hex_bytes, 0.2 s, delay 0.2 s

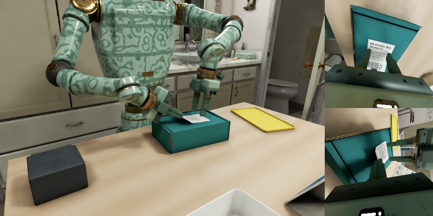R 58 272 709, 77 53 36, 48 -85 23, 0. L 132 268 743, -16 99 -7, 43 1 -90, 44. Base. Camera 372, 0 33 94, 100 0 0

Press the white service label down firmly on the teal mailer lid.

8057FC7FA800800800FFE800800800800800800993800800800
